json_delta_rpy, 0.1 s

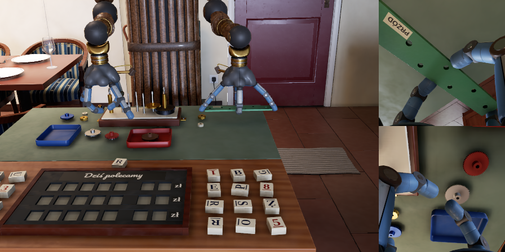R 602 -195 843, -1 0 -100, 71 -71 -1, 21, tips 0 -20 162, 146 0 158, 0 20 162, -146 0 158. L 543 296 804, 0 0 -100, -100 8 0, 35, tips 0 30 163, 139 0 164, 0 -25 163, -137 0 164. Base. Camera 2003 87 1337, -93 1 -37, 3 100 -3

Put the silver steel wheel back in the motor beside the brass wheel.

{"right": {"position": {"x": 9.6, "y": -12.8, "z": -9.1}, "rotation": {"roll": 0.0, "pitch": 0.1, "yaw": -2.6}}, "left": {"grip": 0.10}}
